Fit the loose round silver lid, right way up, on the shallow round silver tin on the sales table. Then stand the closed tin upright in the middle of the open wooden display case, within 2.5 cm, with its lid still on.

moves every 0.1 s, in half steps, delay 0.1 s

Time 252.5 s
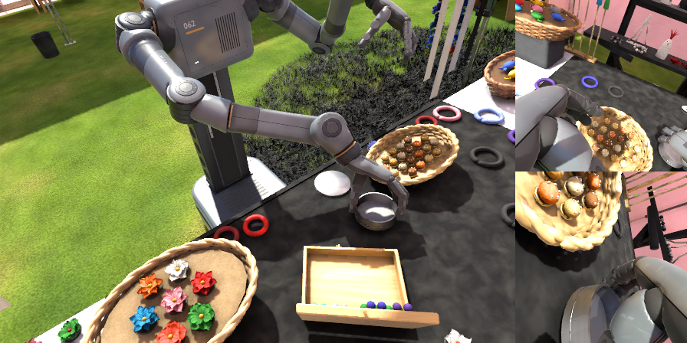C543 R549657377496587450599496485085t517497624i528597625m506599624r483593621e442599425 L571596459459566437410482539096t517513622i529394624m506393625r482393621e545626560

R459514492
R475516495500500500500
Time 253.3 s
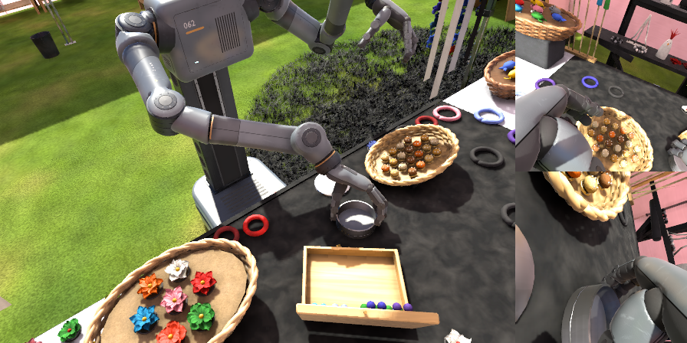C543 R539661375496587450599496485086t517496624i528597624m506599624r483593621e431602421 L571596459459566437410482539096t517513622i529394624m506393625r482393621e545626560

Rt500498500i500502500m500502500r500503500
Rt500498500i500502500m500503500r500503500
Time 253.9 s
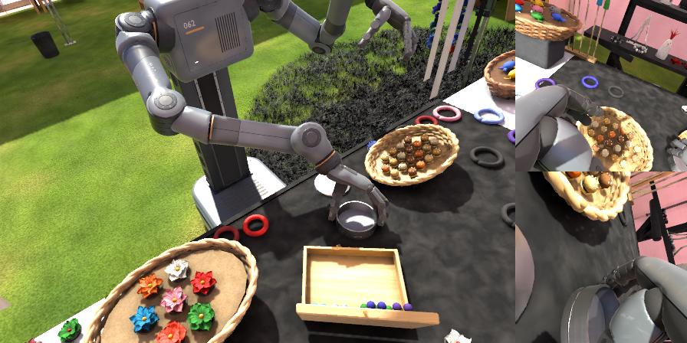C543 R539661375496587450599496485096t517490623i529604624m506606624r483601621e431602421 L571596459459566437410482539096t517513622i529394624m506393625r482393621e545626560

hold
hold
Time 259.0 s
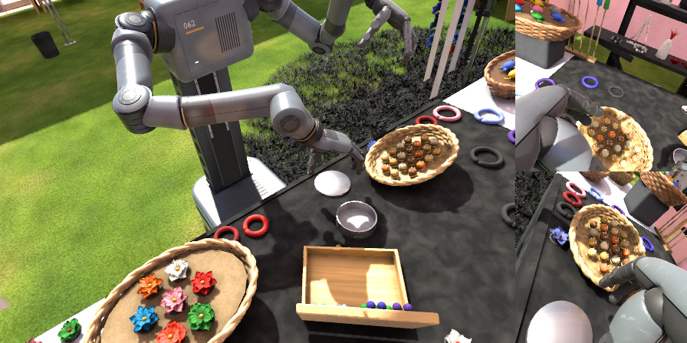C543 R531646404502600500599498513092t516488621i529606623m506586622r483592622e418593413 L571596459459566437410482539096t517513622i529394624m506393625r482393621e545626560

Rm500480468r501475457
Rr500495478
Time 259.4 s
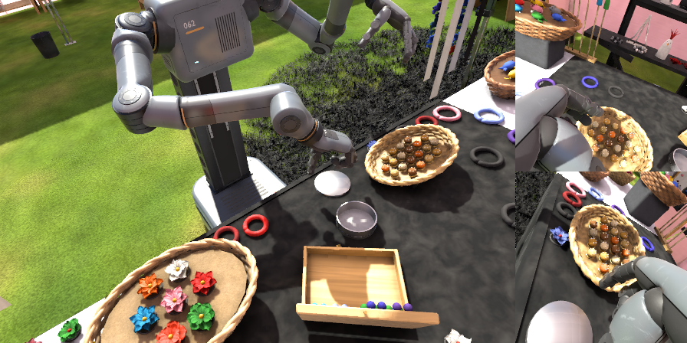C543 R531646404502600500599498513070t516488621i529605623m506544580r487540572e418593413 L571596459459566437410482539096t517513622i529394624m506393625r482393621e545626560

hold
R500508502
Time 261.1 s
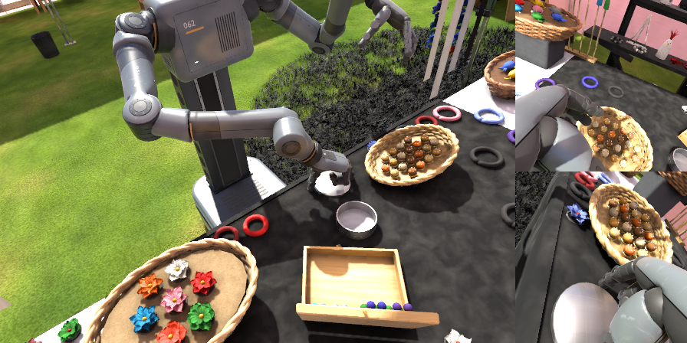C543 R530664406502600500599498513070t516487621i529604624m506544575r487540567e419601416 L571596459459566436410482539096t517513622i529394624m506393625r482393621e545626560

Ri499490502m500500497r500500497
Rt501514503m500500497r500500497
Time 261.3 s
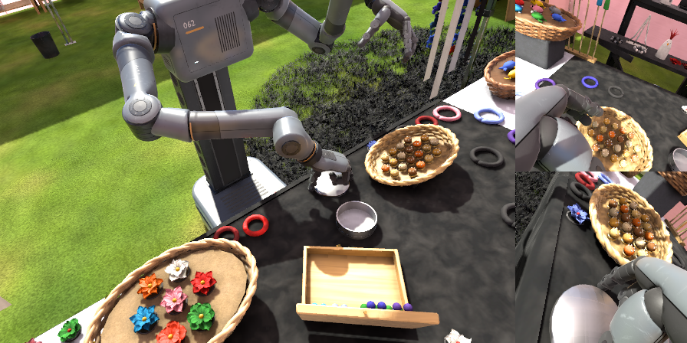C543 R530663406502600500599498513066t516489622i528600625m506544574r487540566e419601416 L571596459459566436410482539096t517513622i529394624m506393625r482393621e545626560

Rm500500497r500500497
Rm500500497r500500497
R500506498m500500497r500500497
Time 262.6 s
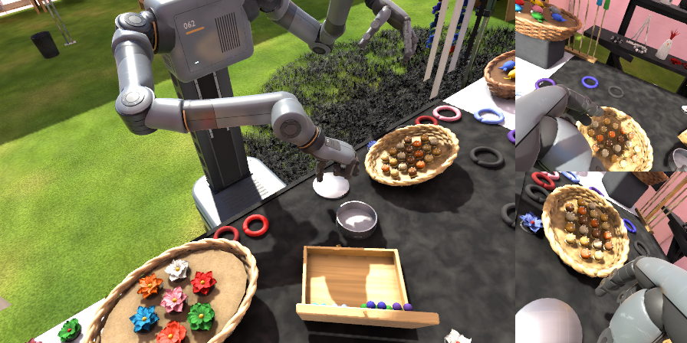C543 R532647396502600500600498493050t517502625i528593626m506544567r487541560e419594413 L571596459459566437410482539096t517513622i529394624m506393625r482393621e545626560

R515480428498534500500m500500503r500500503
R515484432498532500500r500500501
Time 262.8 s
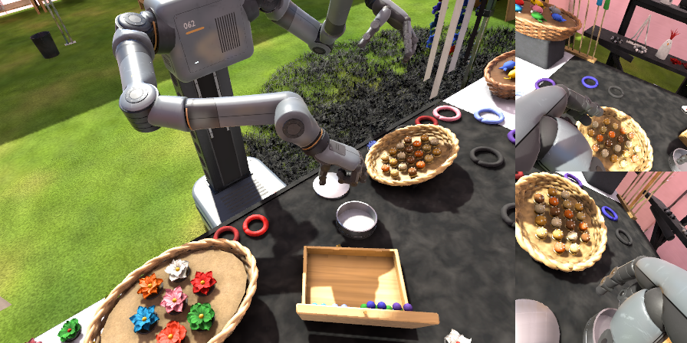C543 R534645388502600500598499480054t517498624i528594626m506544574r487540566e422592414 L571596459459566437410482539096t517513622i529394624m506393625r482393621e545626560

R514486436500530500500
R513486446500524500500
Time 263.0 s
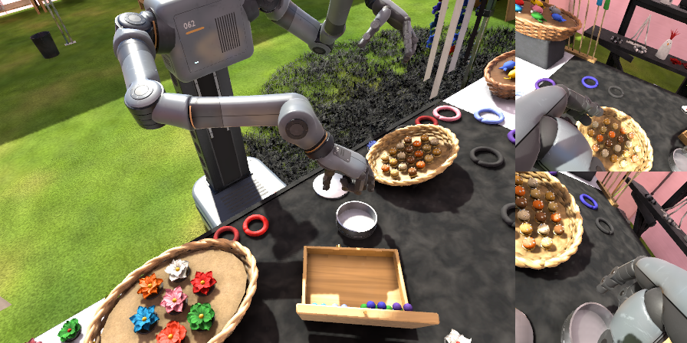C543 R536643380501600500595499468057t517496624i528597625m506544575r487540567e426591415 L571596459459566437410482539096t517513622i529394624m506393625r482393621e545626560

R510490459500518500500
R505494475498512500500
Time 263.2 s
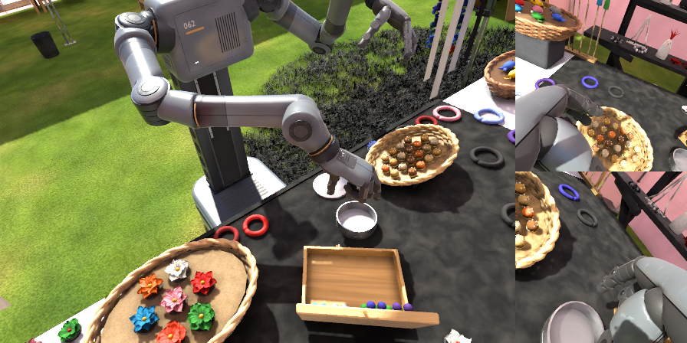C543 R537642374501600500591499459057t517496624i528597625m506543575r487540567e430590416 L571596459459566437410482539096t517513622i529394624m506393625r482393621e545626560

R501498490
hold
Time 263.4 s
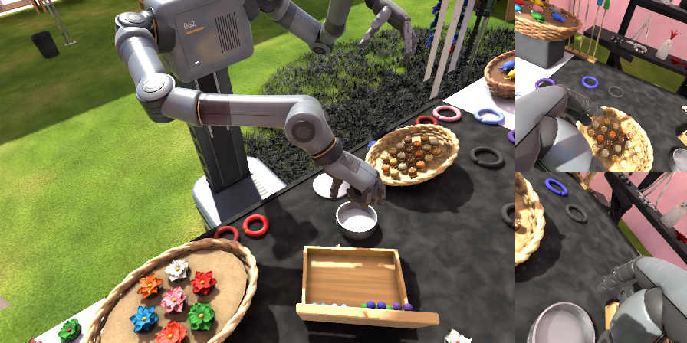C543 R538641371501600500589499454057t517496624i528597625m506543575r487540567e432589417 L571596459459566437410482539096t517513622i529394624m506393625r482393621e545626560

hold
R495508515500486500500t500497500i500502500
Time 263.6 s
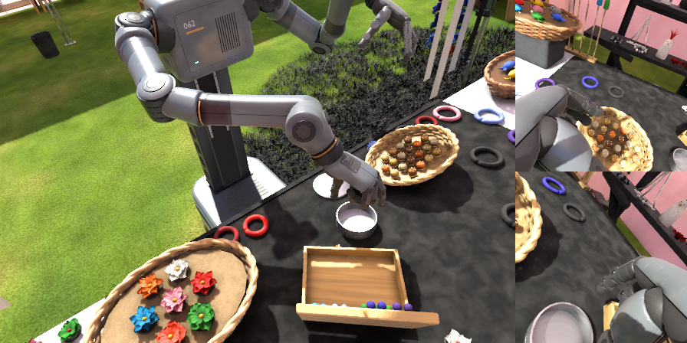C543 R538641371501600500589499454057t517496624i528597625m506543575r487540567e432589417 L571596459459566437410482539096t517513622i529394624m506393625r482393621e545626560

R493514527500470500500t500492499i501507499e481502494
R491516531500464498500t500492498i501508498e481502492
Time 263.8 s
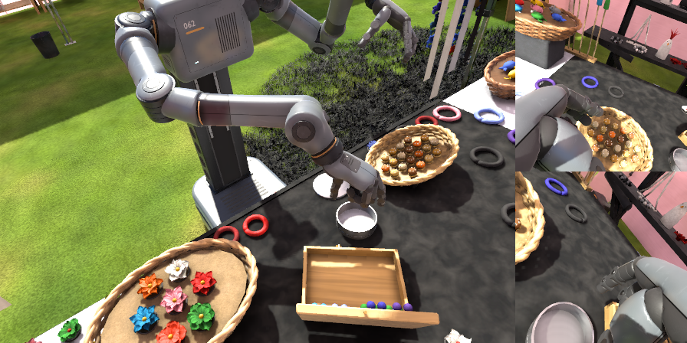C543 R537642372501600500591499458059t517495624i528597625m506543575r487540567e432590416 L571596459459566437410482539096t517513622i529394624m506393625r482393621e545626560

R491516531500466500500
R493516533500466500500
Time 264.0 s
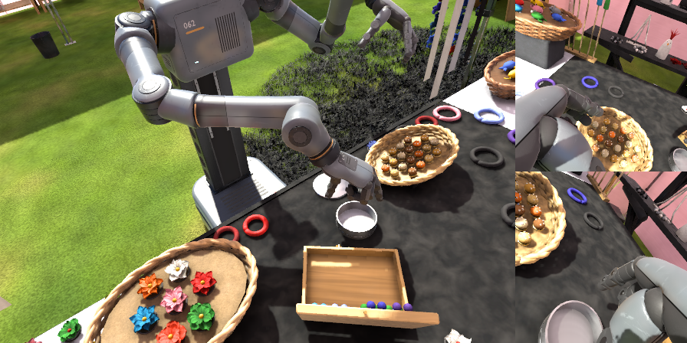C543 R537643375501600499596499471067t517490623i529604624m506543575r487540567e429590416 L571596459459566437410482539096t517513622i529394624m506393625r482393621e545626560

R493514533500464500500
R491516531500464500500
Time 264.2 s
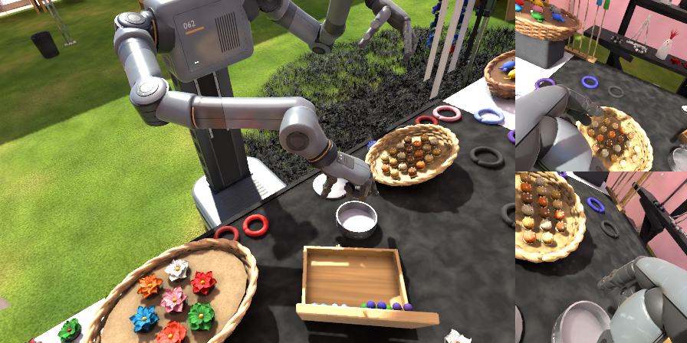C543 R536645379501600499599498484068t517488622i529602625m506543575r487540567e428591415 L571596459459566437410482539096t517513622i529394624m506393625r482393621e545626560

R491516531502466500500
R491516531502466500500
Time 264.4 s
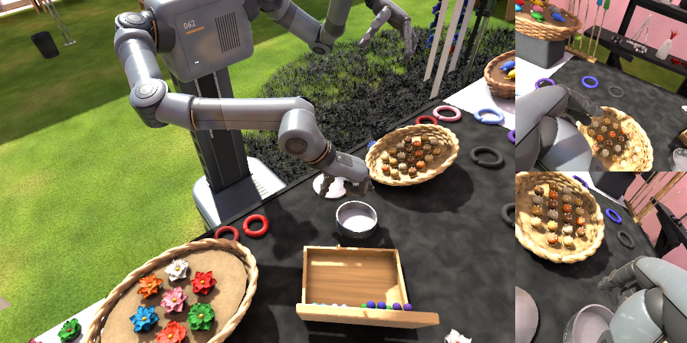C543 R535647383502600499600498497068t517487622i529601625m506543575r487540567e428592415 L571596459459566437410482539096t517513622i529394624m506393625r482393621e545626560

R493516531500466500500
R493518533500466500500
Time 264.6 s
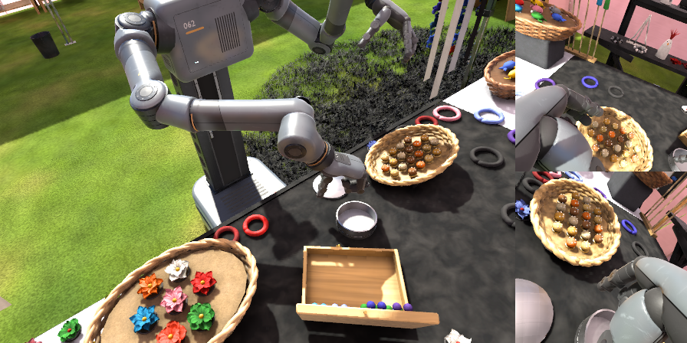C543 R534649386502600500599498511068t517487622i529601625m506543575r487540567e428593416 L571596459459566437410482539096t517513622i529394624m506393625r482393621e545626560

R491516533500464500500
R491516531500464500500
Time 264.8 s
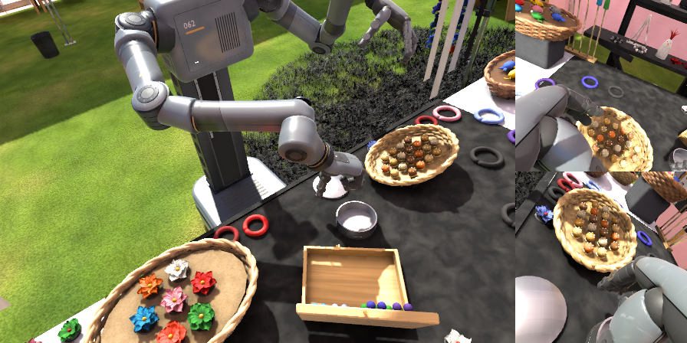C543 R533651390502600501597498524069t517487622i529601625m506543575r487540567e428594416 L571596459459566437410482539096t517513622i529394624m506393625r482393621e545626560

R491518533500468500500
R490522543500478500500
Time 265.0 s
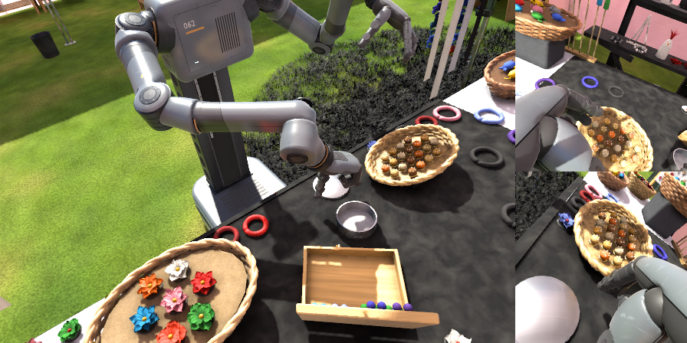C543 R532652393502600501593498537069t517487622i529601625m506543575r487540567e429595417 L571596459459566437410482539096t517513622i529394624m506393625r482393621e545626560

R487528552500490500500e477514494
R488536541
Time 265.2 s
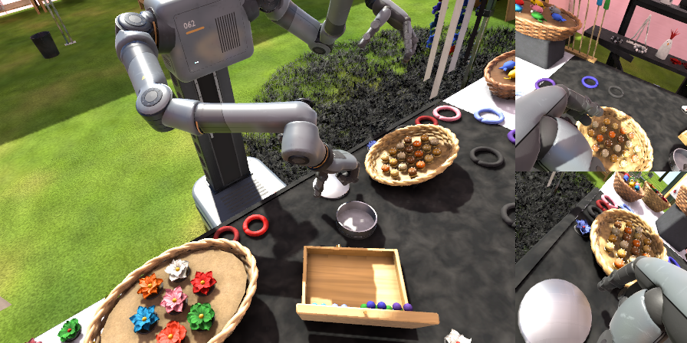C543 R532655398502600501589497545069t517487622i529601625m506543575r487540567e429597417 L571596459459566437410482539096t517513622i529394624m506393625r482393621e545626560

R493540527
R497536514
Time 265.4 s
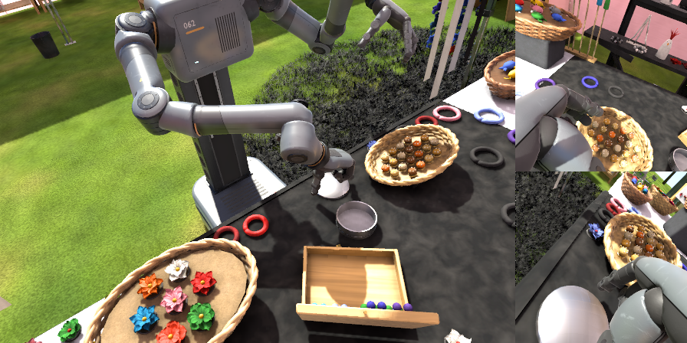C543 R530658403502600501589498546069t517487622i529601625m506543575r487540567e426598417 L571596459459566437410482539096t517513622i529394624m506393625r482393621e545626560

R500528504
hold
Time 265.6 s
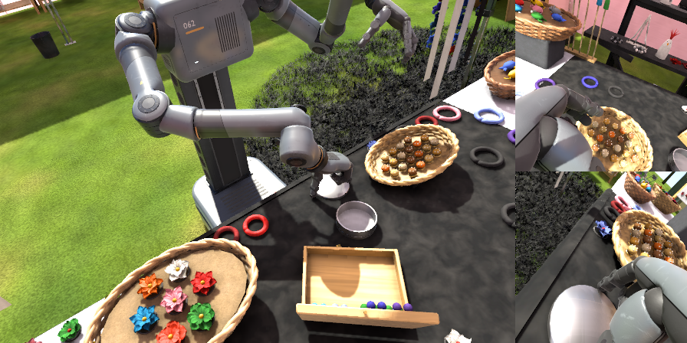C543 R530663405502600501589498546069t517487622i529601625m506543575r487540567e425600418 L571596459459566437410482539096t517513622i529394624m506393625r482393621e545626560

R498508498
Ri500505498
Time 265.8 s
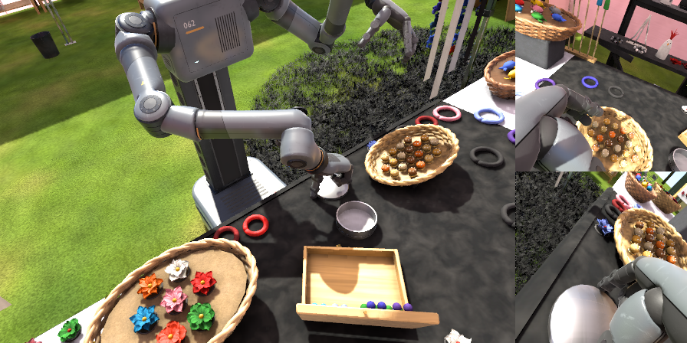C543 R530663405502600501589498546069t517486622i529601625m506543575r487540567e426601418 L571596459459566436410482539096t517513622i529394624m506393625r482393621e545626560

R498508498i501506498
Ri501507498
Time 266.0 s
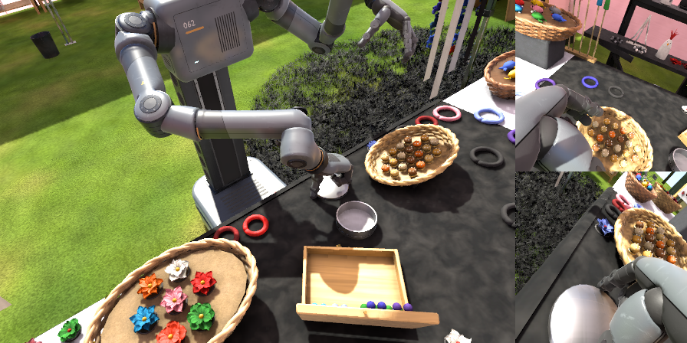C543 R530664405502600501589498546070t517486622i529602625m506543575r487540567e426601418 L571596459459566436410482539096t517513622i529394624m506393625r482393621e545626560

Rt500508502i500502499
R496508498t500509502i500496501
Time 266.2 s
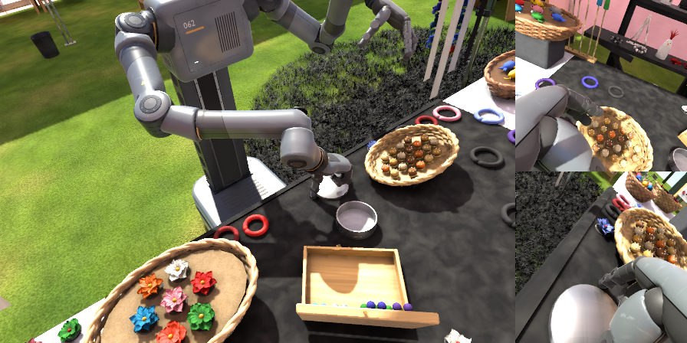C543 R530664405502600501589498546072t517487622i529606623m506543575r487540567e426601418 L571596459459566436410482539096t517513622i529394624m506393625r482393621e545626560

R496510496i499492502
Rt500508502
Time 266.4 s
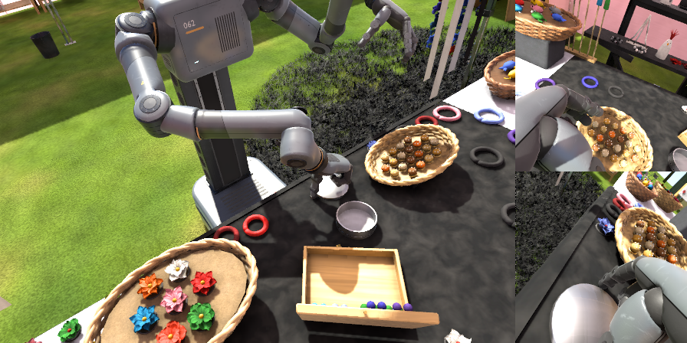C543 R530663405502600500589498546069t516488622i529604624m506543575r487540567e426601418 L571596459459566436410482539096t517513622i529394624m506393625r482393621e545626560

R498510498t500512503i499491502m500500498r500500498
Rt500513503i499491502m500500497r500500497
hold
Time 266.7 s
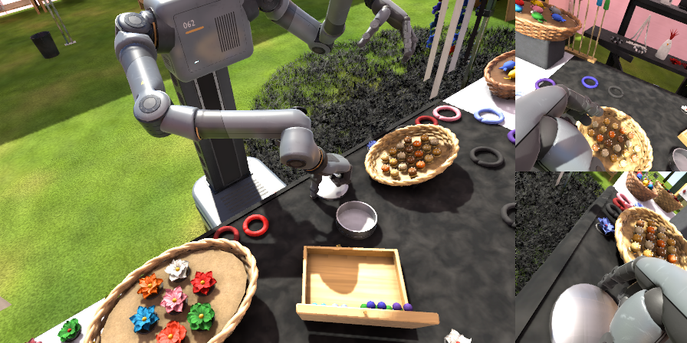C543 R529663404502600500589499546067t516489622i529601625m506544575r487540566e426601418 L571596459459566436410482539096t517513622i529394624m506393625r482393621e545626560

R498506498m500500497r500500497
R500500498m500500497r500500497
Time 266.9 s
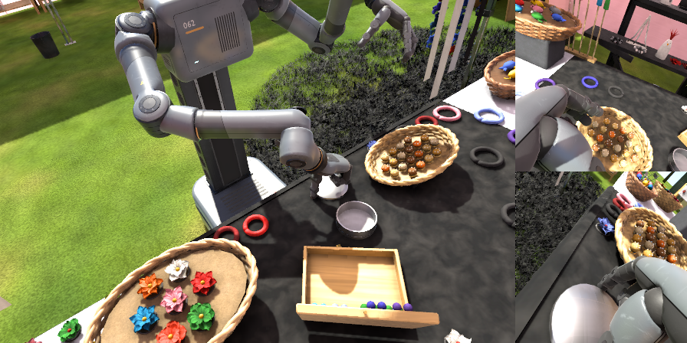C543 R529663404502600500589498546065t516490622i528600625m506544572r487540564e426601418 L571596459459566436410482539096t517513622i529394624m506393625r482393621e545626560

R500490500
R500480500t501511502m500500497r500500497
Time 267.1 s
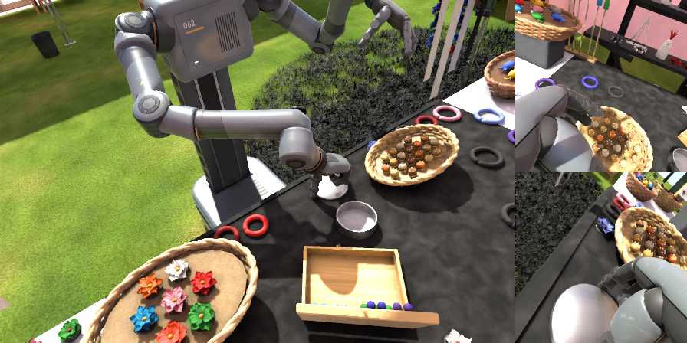C543 R529663404502600501589498546065t516491623i528600625m506544571r487540562e425601418 L571596459459566436410482539096t517513622i529394624m506393625r482393621e545626560

R500472500
R500466500t502509502m500500497r500501498
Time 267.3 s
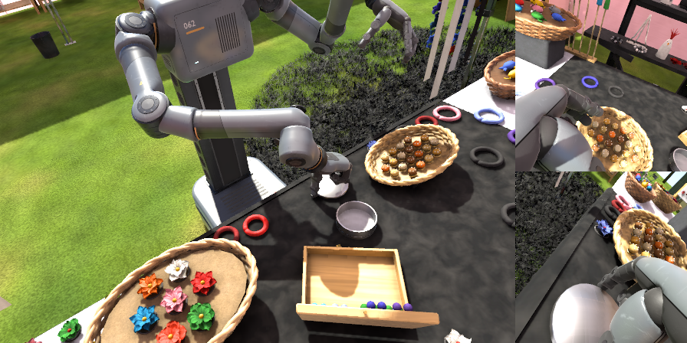C543 R529661404502600501589498546064t516492623i529601625m506544569r487540561e425600417 L571596459459566437410482539096t517513622i529394624m506393625r482393621e545626560

R500476500
R500490500
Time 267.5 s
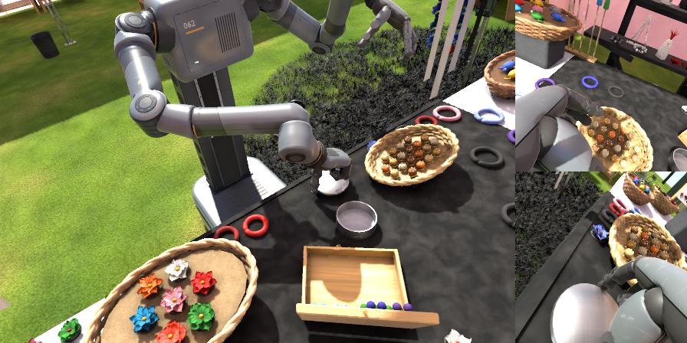C543 R529658404502600501589498546064t516492623i529601625m506544568r487540559e424599417 L571596459459566437410482539096t517513622i529394624m506393625r482393621e545626560

Rm500501498r500501499
hold
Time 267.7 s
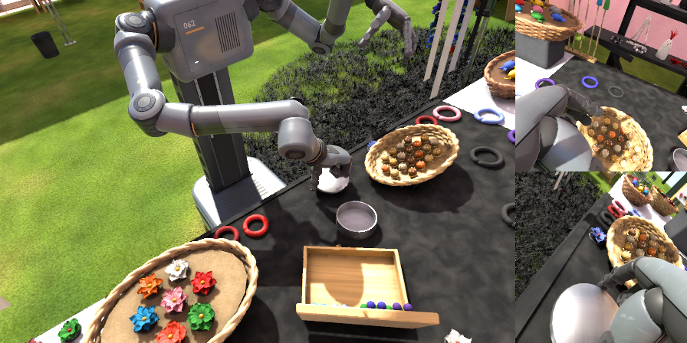C543 R529657404502600501589498546064t516492623i529601625m506544566r487541559e424599416 L571596459459566437410482539096t517513622i529394624m506393625r482393621e545626560

hold
R502488496500506500500
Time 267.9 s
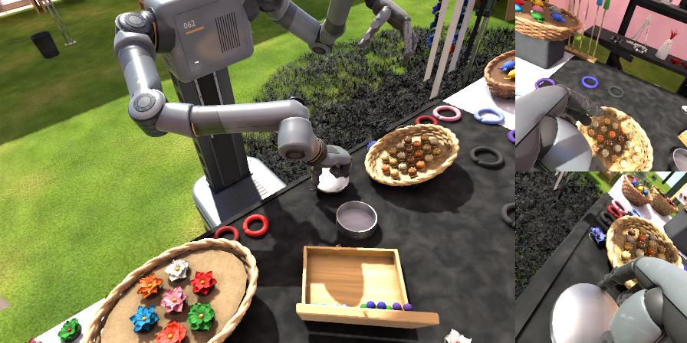C543 R529657404502600501589498546064t516492623i529601625m506545565r487542558e424598416 L571596459459566437410482539096t517513622i529394624m506393625r482393621e545626560

R503472490500514500500
R506458477500522500500
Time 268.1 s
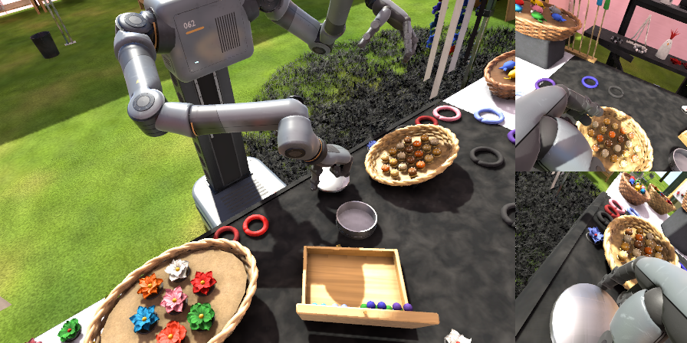C543 R530655404502600501590498543064t516492623i529601625m506545565r487542558e424598416 L571596459459566437410482539096t517513622i529394624m506393625r482393621e545626560

R508452465500530502500e497468488
R513458448500534502500
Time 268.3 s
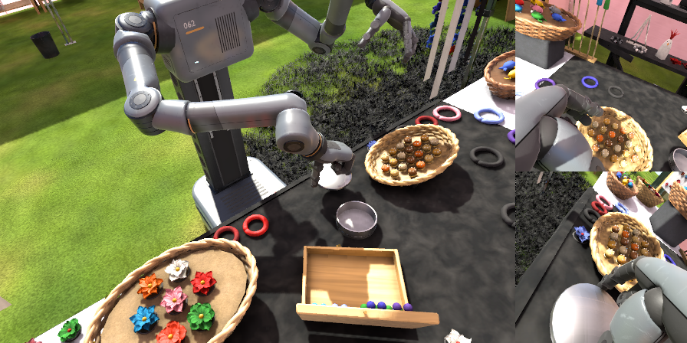C543 R530650401502600501594498534064t516492623i529601625m506545565r487542558e423596415 L571596459459566437410482539096t517513622i529394624m506393625r482393621e545626560

R518470438500536500500
R519480432500536500500
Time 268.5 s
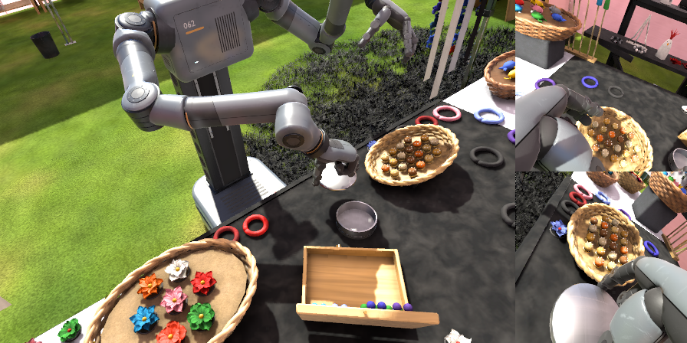C543 R532646394501600501598499521064t516492623i529601625m506545565r487542558e423593414 L571596459459566437410482539096t517513622i529394624m506393625r482393621e545626560

R519484430500536500500
R517486432500536500500
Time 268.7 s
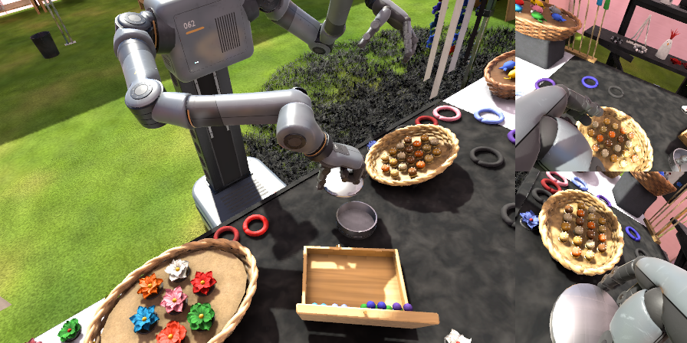C543 R534644386501600501600499507064t516492623i529601625m506545565r487542558e426591415 L571596459459566437410482539096t517513622i529394624m506393625r482393621e545626560

R517490434498536500500
R516490442498530500500
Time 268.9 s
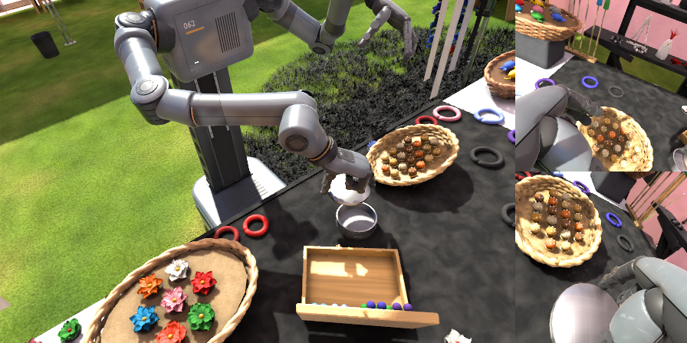C543 R536642379501600501600499493064t516492623i529601625m506545565r487542558e429590415 L571596459459566437410482539096t517513622i529394624m506393625r482393621e545626560

R513492454498522500500
R507494473498514498500
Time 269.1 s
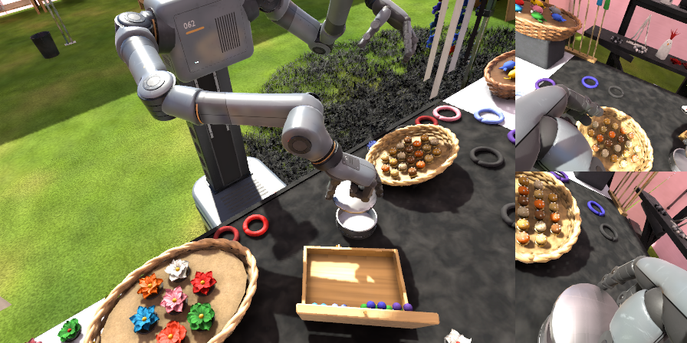C543 R538641373501600500599500483064t516492623i529601625m506545565r487542558e434588417 L571596459459566437410482539096t517513622i529394624m506393625r482393621e545626560

hold
hold
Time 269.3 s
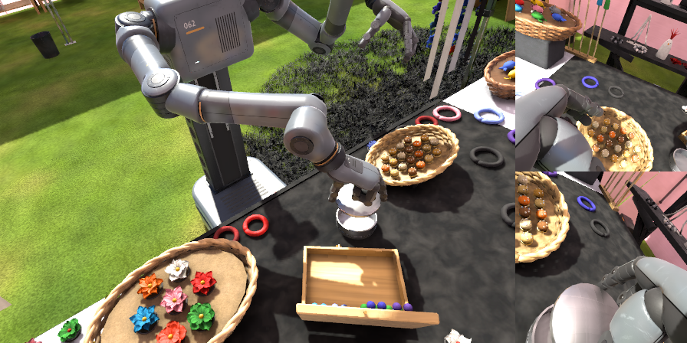C543 R538641371501600500598499479064t516492623i529601625m506545565r487542558e436587418 L571596459459566437410482539096t517513622i529394624m506393625r482393621e545626560

R500500498
hold
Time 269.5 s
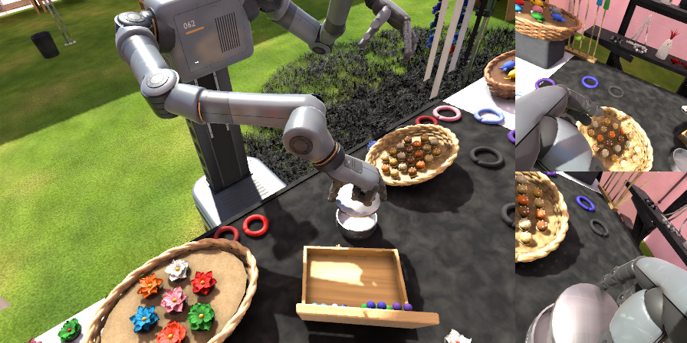C543 R538641371501600500598499479064t516492623i529601625m506545565r487542558e436587418 L571596459459566437410482539096t517513622i529394624m506393625r482393621e545626560

hold
R500518504
